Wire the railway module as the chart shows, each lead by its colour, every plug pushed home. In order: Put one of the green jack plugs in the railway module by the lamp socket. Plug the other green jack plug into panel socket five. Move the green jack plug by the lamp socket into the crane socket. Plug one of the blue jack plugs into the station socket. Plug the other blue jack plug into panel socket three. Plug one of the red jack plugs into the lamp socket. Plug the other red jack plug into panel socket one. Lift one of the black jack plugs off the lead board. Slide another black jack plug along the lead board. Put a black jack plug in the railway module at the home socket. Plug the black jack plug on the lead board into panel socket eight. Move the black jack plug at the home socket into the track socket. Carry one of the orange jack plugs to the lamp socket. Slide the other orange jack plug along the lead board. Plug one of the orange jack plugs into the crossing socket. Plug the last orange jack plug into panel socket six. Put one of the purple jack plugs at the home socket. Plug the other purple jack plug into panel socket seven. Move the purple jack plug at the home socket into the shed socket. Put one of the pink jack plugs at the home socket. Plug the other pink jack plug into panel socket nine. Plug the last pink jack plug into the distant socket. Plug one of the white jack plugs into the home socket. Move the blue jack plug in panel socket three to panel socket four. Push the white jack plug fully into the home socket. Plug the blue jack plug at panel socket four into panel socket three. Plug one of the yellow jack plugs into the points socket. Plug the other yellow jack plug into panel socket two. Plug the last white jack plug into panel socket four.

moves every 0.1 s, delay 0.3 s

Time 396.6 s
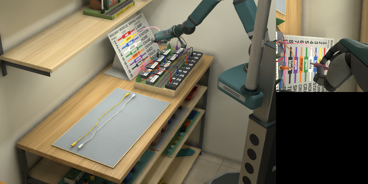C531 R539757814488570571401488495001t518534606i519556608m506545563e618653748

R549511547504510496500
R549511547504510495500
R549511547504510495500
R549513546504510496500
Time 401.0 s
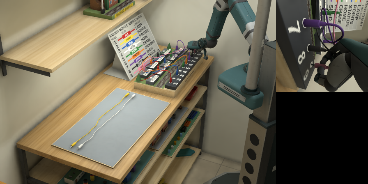C531 R594795864525572565410492543001t517535606i518556608m506545563e624677786

R502506498t503520488i504481486m500500501
R502506499
R501506500t504519488
R500507500i504480486
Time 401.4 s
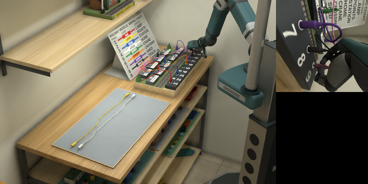C531 R594797864525574562411492545000t516536606i518556608m506546562e624678786

R499507500
R499507499
R499508498500499499500
R500508497
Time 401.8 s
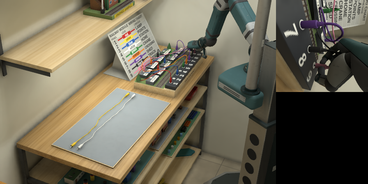C531 R594797864525574562411492545000t516536606i519557609m506546563e623678786

R501508497
R503507498
hold
R502507499
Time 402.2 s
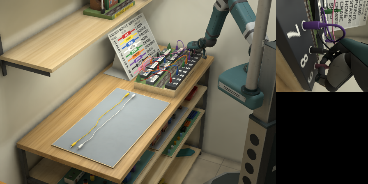C531 R594798864525574563411492544000t516536606i519557609m506546563e623679787

R501507499
R500504499
R500502499
hold
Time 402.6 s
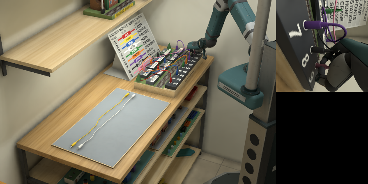C531 R594798864525573563411492545000t516536606i519557609m506546563e623679787

R500502499
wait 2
Rt504517490i504482488m500499501
R500501499t503508497i502492494m500499504
R500500499t502498500i500504498m500499508
R500499499t502493500i499508499m500501507
R498494496t501492500i498509499m500500507
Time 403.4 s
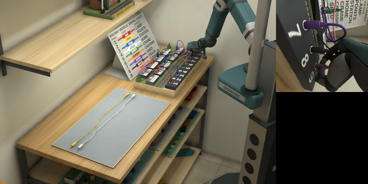C531 R594798864525574563411493544000t516536606i518556609m506545563e623679787

R497488493500499500500t500494501m500500503
R496484490t500498500i500502500m500500502
R497480487500499500500m500499501
R500471483500499500500t500501500
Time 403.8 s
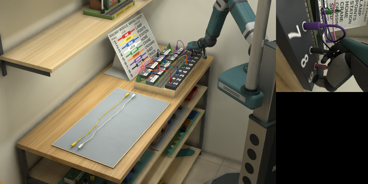C531 R594796863525574563410493544011t518529606i518565607m506545572e623676785

R503462478500499500500m500499501
R501458474499500502500
R495457473497501505500
R481460475492505512500
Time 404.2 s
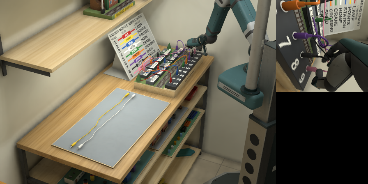C531 R593786857523574563410493542011t518528606i518566607m506544574e626666776

R469465475488508519500
R461476475485510523500
R457487475484511524500
R456494475483511524500
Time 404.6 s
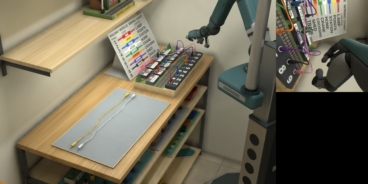C531 R588769846516581557413485546011t518529606i518565607m506543574e630654761

R455497475482511523500
R455499474482511523500
R455501474481511522500
R455502474480511522500
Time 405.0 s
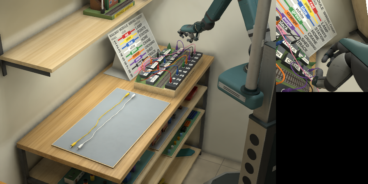C531 R570765835494593536430470565011t518529606i518565607m506543574e626653756

R455503473480512521500
R455504473479512521500
R455508473479512520500
R455516474478512519500
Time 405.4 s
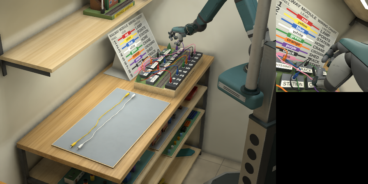C531 R551765824468594513452472583011t518529606i518565607m506543574e620655755

R459523475479511517500
R473517483486507511500
R489506493
hold
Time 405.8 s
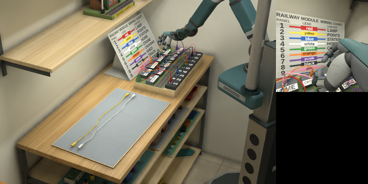C531 R532769813444582493473489596011t518529606i518565607m506543574e610661757

hold
R494514503
R488528505
R485535507500499500500
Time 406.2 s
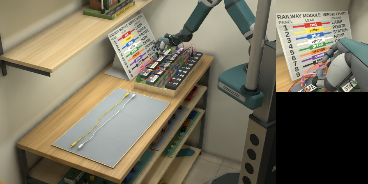C531 R527772810438578489477495597011t518529606i518565607m506543574e608662757

R485534506
R487532500500498500500
R488529494500498500500
R490525491500497500500
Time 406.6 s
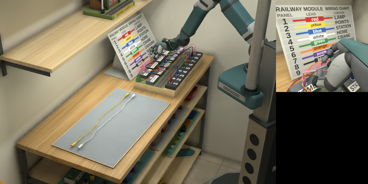C531 R521785812438578489476495597011t518529606i518565607m506543574e600672762

R491522490
R491514491501498501500
R491508492500498500500
R492505492500498500500
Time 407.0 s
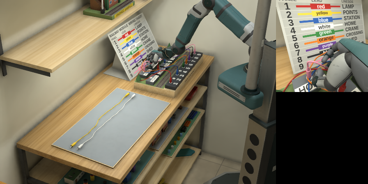C531 R517795809439578487473496596011t518529606i518565607m506543574e593681764

R492504493500498500500
hold
R498501498m499501501
hold
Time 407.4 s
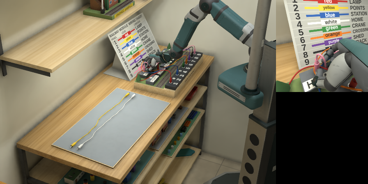C531 R513798806439578485471495595011t518529606i518565607m506543574e591684763

hold
hold
hold
hold
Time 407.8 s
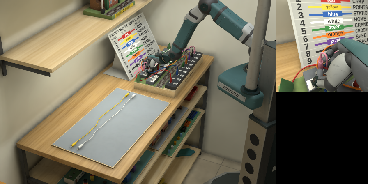C531 R513799805439578485470495595011t518529606i518565607m506544574e590684763

Rt500505500i500495500m501499500
R499500500
Ri500495500
Ri501495500
Ri501495500
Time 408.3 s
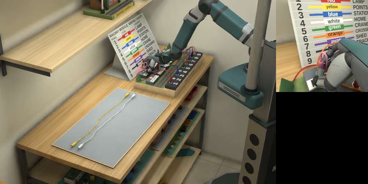C531 R512799805439578484470495595005t518532607i518561608m506543574e590684763

Rt500498499i501495500
Rt500501499i500498499
Rt500506497i500496497m500500498
Rt501509496i501493496m500500497
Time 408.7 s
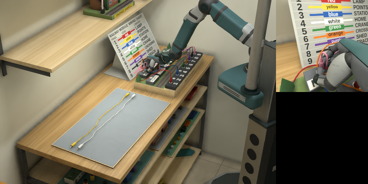C531 R512799805439578484470495595003t518532607i519557608m507543574e590684763

Rt501509496i502492496m500500497
Rm500500497
Rt500509496m500500497
Ri501492496m500500497
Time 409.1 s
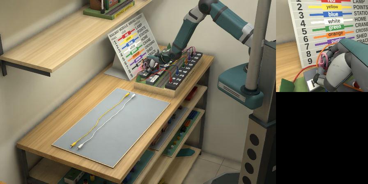C531 R512799805439578484470495595002t518534606i519557607m507544572e590684763

Rm500500497
Rm500500497
Rt500509495i500491495m500500497
Rm500500497
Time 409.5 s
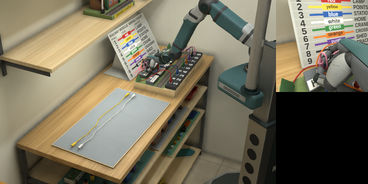C531 R512799805439578484470495595001t518534606i520556608m507544568e590684763

Rm500500497
R501498500m500501498
R501496500
R500493500m500501499
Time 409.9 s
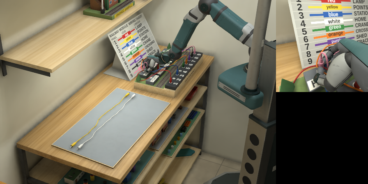C531 R512799805439578484470495595002t518534607i518557608m507544564e590684763

R500492500i502491495
R501488501t501510495
R502485503
R503480506500501500500
